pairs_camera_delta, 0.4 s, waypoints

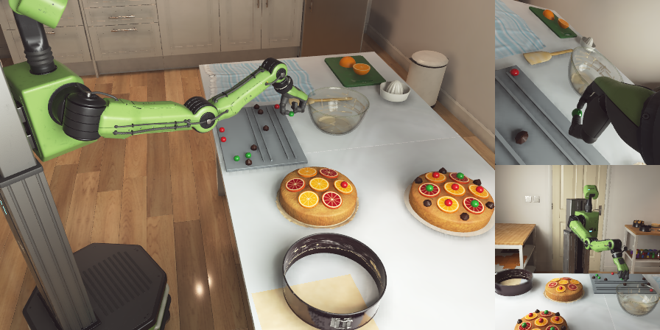R 158 -179 1582, -7 80 60, 90 -21 39, 6, tips 18 31 106, 18 61 108, 6 44 66, -10 42 59. Base. Camera 907, 0 -80 -61

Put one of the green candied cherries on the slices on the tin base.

position x=+34 y=+94 z=-136 rotation rx=-1.2 ry=+19.6 rz=+20.4 grip=-3 thumb thumb_x=+0 thumb_y=+1 thumb_z=-1 index index_x=+1 index_y=-4 index_z=-2 middle middle_x=+0 middle_y=+0 middle_z=+0 ring ring_x=+0 ring_y=+0 ring_z=+0 | base forward=+0 left=+0 turn_left=+0.0
